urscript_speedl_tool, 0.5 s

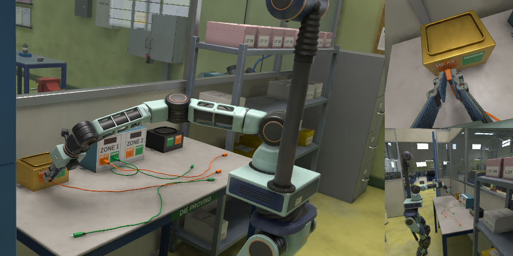R -450 630 1435, -52 75 41, 62 0 79, 13. Base. Camera 1515, 3 27 96, 99 -11 0

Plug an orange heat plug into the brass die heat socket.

speedl(in_tool([0.027, 0.000, 0.025, 0.00, 0.05, 0.00]), a=5)
rq_move(255)
set_base([-0.001, 0.000, 0.001])
